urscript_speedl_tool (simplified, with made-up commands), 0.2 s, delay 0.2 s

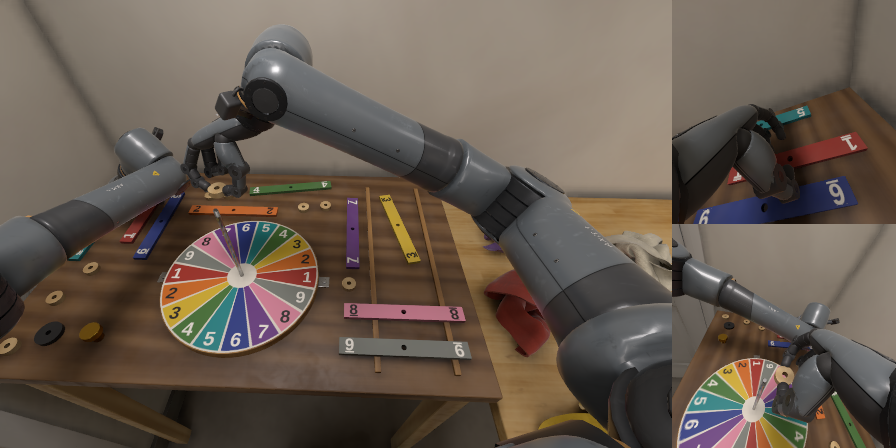R -187 310 363, -11 95 -30, -89 4 46, 11, tips 17 28 108, 26 65 109, 6 45 63, -14 43 56. L -476 500 541, -2 96 28, 99 -3 16, 24, tips 18 -18 108, 26 -74 109, 6 -44 75, -13 -41 67. Base. Camera 524, 0 73 69, 100 0 0

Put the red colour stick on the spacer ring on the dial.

right: speedl(in_tool([0.023, -0.012, 0.018, 0.00, 0.00, 0.00]), a=5)
right: rq_move(255)
right: set_thumb([0.000, 0.000, 0.000])
right: set_index([0.000, 0.000, 0.000])
right: set_middle([0.000, 0.000, 0.008])
right: set_ring([0.000, 0.000, 0.000])
left: speedl(in_tool([0.000, 0.000, 0.000, 0.00, 0.00, 0.00]), a=5)
left: rq_move(191)
left: set_thumb([0.000, 0.000, 0.000])
left: set_index([0.000, 0.000, 0.000])
left: set_middle([0.000, 0.000, 0.000])
left: set_ring([0.000, 0.000, 0.000])
set_base([0.000, 0.000, 0.00])
